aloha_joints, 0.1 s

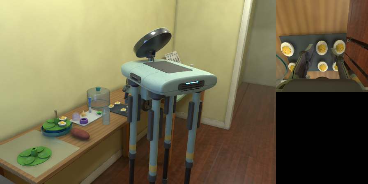R joints 80 99 -67 140 -66 97 -52, 506 -37 60, 0 0 -100, -90 -44 0, 50. Torso joints 616. Base. Camera -1044 748 755, 83 -46 -33, -48 -88 3
[1.390, 1.734, -1.165, 2.443, -1.148, 1.700, -0.908, 0.42, 0.616, 0.000, 0.000, 0.000]

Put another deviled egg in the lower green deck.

[1.392, 1.712, -1.212, 2.465, -1.199, 1.681, -0.913, 0.42, 0.616, 0.000, 0.000, 0.000]
